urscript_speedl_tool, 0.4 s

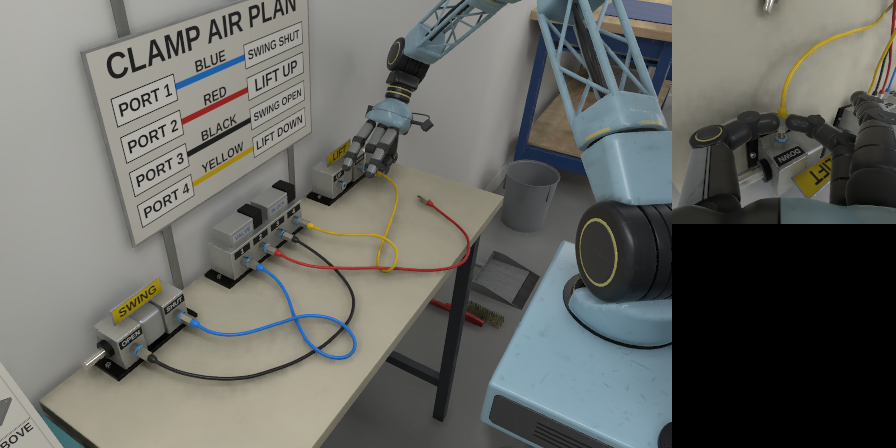R 95 685 1167, -28 83 -49, -43 -56 -71, 6, tips 0 -17 158, 30 95 176, 0 12 161, -30 95 176. Camera 726, 0 58 81, 100 0 0

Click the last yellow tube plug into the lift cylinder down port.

speedl(in_tool([-0.010, -0.001, -0.002, 0.00, 0.00, 0.00]), a=5)
rq_move(255)
set_thumb([0.000, 0.000, 0.000])
set_index([0.000, 0.000, 0.000])
set_middle([0.000, 0.000, 0.000])
set_ring([0.000, 0.000, 0.000])
